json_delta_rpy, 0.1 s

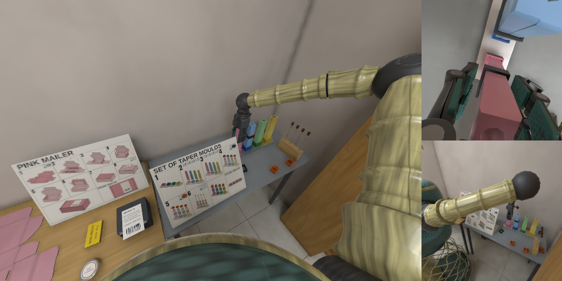R 762 -281 161, 1 -2 -100, -94 -33 0, 49. Base. Camera 134 -14 722, 73 -11 -67, -15 -99 0

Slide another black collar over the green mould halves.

{"arm": {"position": {"x": -0.3, "y": -0.2, "z": 23.1}, "grip": 0.46}}
